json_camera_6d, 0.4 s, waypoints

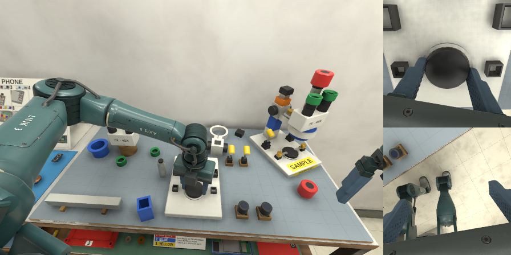R 319 130 276, 0 79 61, 93 23 -29, 110. L 9 193 543, 1 79 61, 96 18 -24, 56. Base. Head 22 38. Camera 1334, 0 -79 -61
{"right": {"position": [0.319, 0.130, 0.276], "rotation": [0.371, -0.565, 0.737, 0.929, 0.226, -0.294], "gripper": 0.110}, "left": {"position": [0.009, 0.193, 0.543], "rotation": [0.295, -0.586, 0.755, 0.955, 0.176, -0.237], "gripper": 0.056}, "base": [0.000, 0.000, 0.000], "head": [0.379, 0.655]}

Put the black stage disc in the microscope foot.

{"right": {"position": [0.320, 0.130, 0.276], "rotation": [0.371, -0.565, 0.737, 0.929, 0.226, -0.294], "gripper": 0.110}, "left": {"position": [0.009, 0.193, 0.543], "rotation": [0.295, -0.586, 0.755, 0.955, 0.177, -0.237], "gripper": 0.071}, "base": [0.000, 0.000, 0.000], "head": [0.378, 0.655]}
